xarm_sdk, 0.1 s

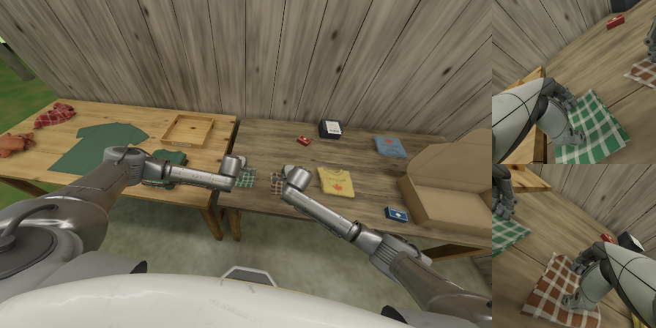R 600 -111 21, 1 4 -100, 100 -1 1, 51, tips 13 17 134, 25 84 136, 7 84 136, -11 86 132. L 618 103 23, 0 -4 -100, -100 1 0, 52, tips 13 -17 134, 25 -85 135, 7 -85 135, -11 -86 132. Base. Head 9 52. Camera 131 11 731, 61 9 -79, 15 -99 0
right.set_servo_cartesian([600.0, -111.0, 21.2, 179.7, -2.3, 89.4])
right.set_gripper_position(421)
right.move_thumb(13.0, 16.8, 134.1)
right.move_index(25.1, 84.3, 135.7)
right.move_middle(6.6, 84.5, 135.6)
right.move_ring(-11.3, 85.8, 131.6)
left.set_servo_cartesian([618.0, 102.8, 22.7, -179.7, -2.3, -90.5])
left.set_gripper_position(423)
left.move_thumb(13.0, -16.9, 134.1)
left.move_index(25.0, -84.9, 135.2)
left.move_middle(6.9, -84.6, 135.5)
left.move_ring(-11.3, -85.5, 131.5)
base.move(0.0, 0.0, 0.0)
head.move(8.6, 51.6)

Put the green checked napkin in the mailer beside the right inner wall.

right.set_servo_cartesian([600.0, -111.0, 19.3, 179.7, -2.3, 89.4])
right.set_gripper_position(424)
right.move_thumb(13.5, 16.5, 134.1)
right.move_index(25.1, 84.5, 135.7)
right.move_middle(6.6, 84.6, 135.6)
right.move_ring(-11.3, 86.0, 131.6)
left.set_servo_cartesian([618.0, 102.8, 21.7, -179.7, -2.3, -90.5])
left.move_thumb(13.4, -17.1, 134.2)
left.move_index(24.9, -85.3, 135.2)
left.move_middle(6.9, -84.7, 135.5)
left.move_ring(-11.3, -86.0, 131.6)
base.move(-0.1, 0.0, 0.0)
